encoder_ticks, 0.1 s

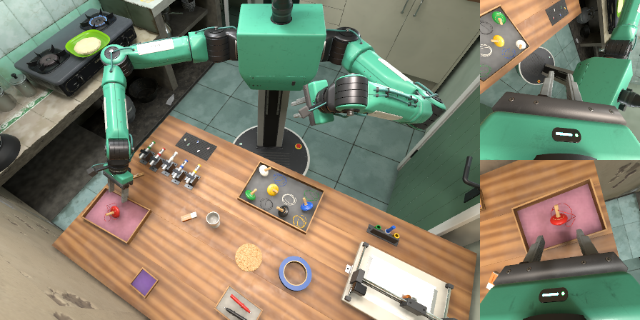R joints 100 73 -113 90 -113 57 -122, 650 -599 95, 44 -25 -86, -52 -86 -1, 66. L joints 94 31 -60 96 133 -99 -164, 472 52 414, -44 -48 -76, -76 -26 60, 25. Torso joints 648. Base. Camera 1038 -45 1035, -52 -8 -85, -9 100 -5
3187,2878,759,3076,761,2698,663,66,3113,2396,1366,3139,3565,925,185,25,648,0,0,2048

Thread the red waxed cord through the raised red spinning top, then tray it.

3224,2915,780,3143,759,2763,667,66,3114,2395,1366,3139,3561,925,184,25,648,0,0,2048
